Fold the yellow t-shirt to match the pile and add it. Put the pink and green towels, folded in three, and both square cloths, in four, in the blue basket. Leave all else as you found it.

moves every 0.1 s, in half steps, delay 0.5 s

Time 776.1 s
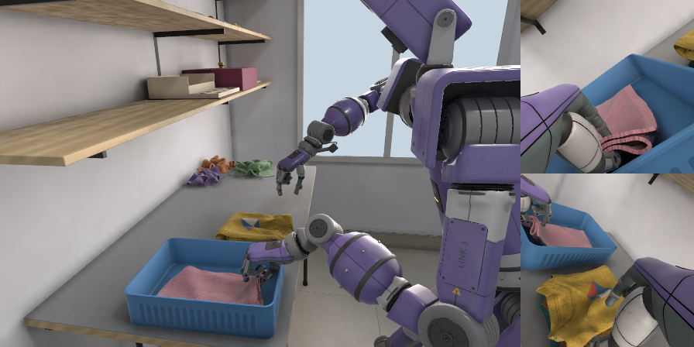C518 R519596508488599494410486459028t515517624i515577625m506544574r490540566e609524552 L491620427466594505593535485012t515472624i515434625m507457573r490459565e574597360

L507474498499500504500e508500503
L504472499501500504500t500502500
L502472501501500504500t500502500i499498500
L500470500501500504500
L500468500501500504500i500498500
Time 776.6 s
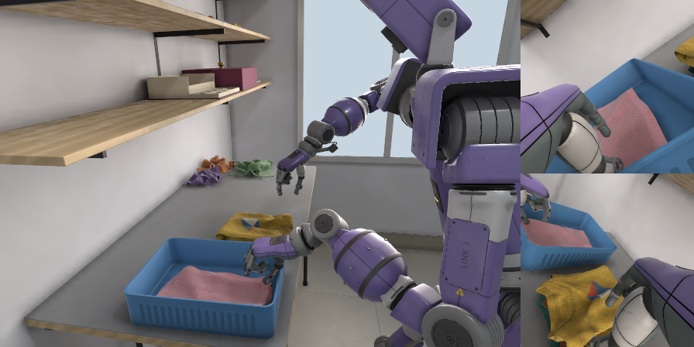C518 R519596508488599494410486459028t515517624i515577625m506544574r490540566e609524552 L494615426464593506592536485019t515477625i515429626m506457575r490460566e576597358

L500468500501500504500t500501500
L500470500501500504500
L494470500501500503500
L485470501
L471470503
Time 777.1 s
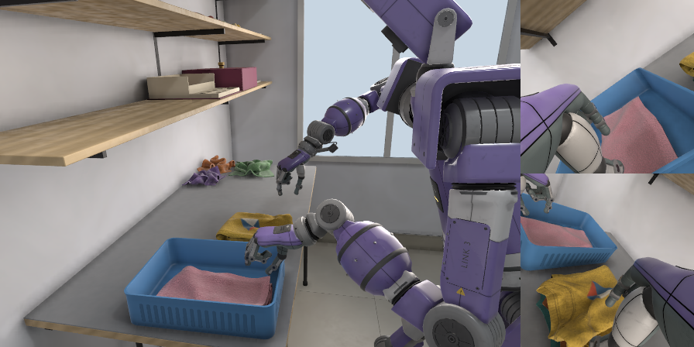C518 R519596508488599494410486459028t515517624i515577625m506544574r490540566e609524552 L495608426461592506591540485023t515480624i515427626m506457575r490460566e576597359

L461470503
L453472502t501501500
L449472505i500499500e455494520
L447474505e457494521
L450476503t500501500e461494520
